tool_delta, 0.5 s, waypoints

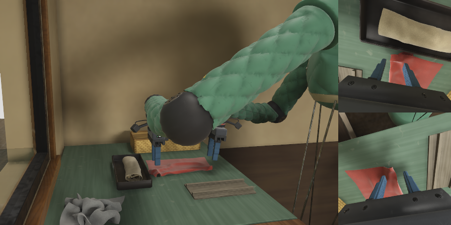R 176 400 1235, -12 99 -3, 22 0 -97, 47. L -47 400 1176, 0 100 0, -23 0 97, 46. Base. Camera 467, 0 18 98, 100 -1 0

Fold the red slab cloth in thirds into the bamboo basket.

R500441504500502500495 L500500500 B500500500
